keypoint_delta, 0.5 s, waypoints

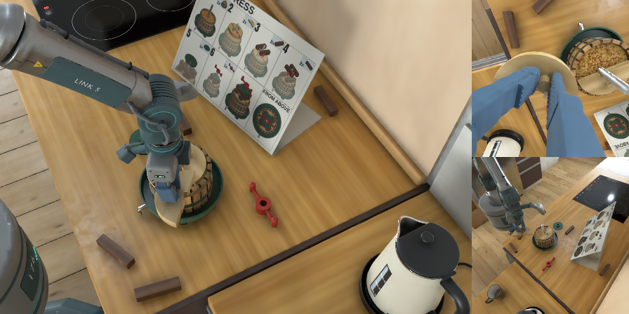R -121 930 590, 1 100 0, 8 0 100, 16. Base. Camera 1166, 1 81 58, 100 -1 0

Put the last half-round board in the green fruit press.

R453503523508500518483500481 B500500500
